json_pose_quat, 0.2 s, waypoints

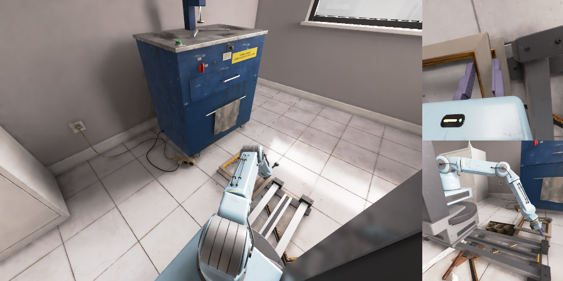R 162 -677 73, -5 -57 -82, -100 8 0, 30. Base. Camera -4 122 1045, 50 -55 -67, -74 -67 0
{"arm": {"position": [0.162, -0.677, 0.073], "rotation": [0.220, 0.647, -0.702, 0.200], "gripper": 0.030}, "base": [0.000, 0.000, 0.000]}

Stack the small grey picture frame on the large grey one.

{"arm": {"position": [0.160, -0.680, 0.048], "rotation": [0.214, 0.647, -0.702, 0.205], "gripper": 0.000}}
